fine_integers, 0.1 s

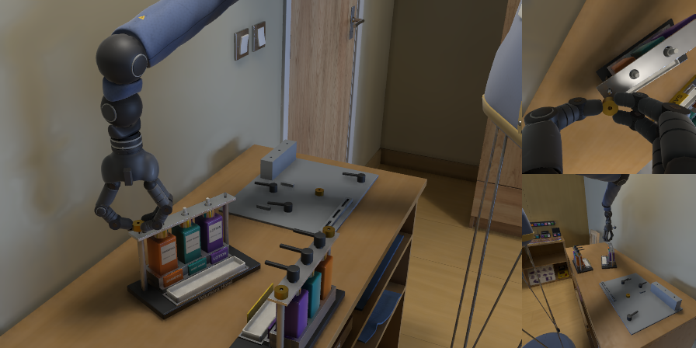R 899 -35 184, -4 -1 -100, -100 -5 4, 14, tips 0 -20 158, 15 16 160, -15 17 160. Base. Camera 705 1090 841, -5 -90 -43, -100 5 1
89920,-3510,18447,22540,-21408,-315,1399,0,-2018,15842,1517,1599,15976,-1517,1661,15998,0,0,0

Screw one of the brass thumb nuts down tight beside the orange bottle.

89992,-4043,18452,22618,-21365,-385,0,0,-1712,15734,1517,1284,15784,-1517,1233,15726,-1,-5,-2
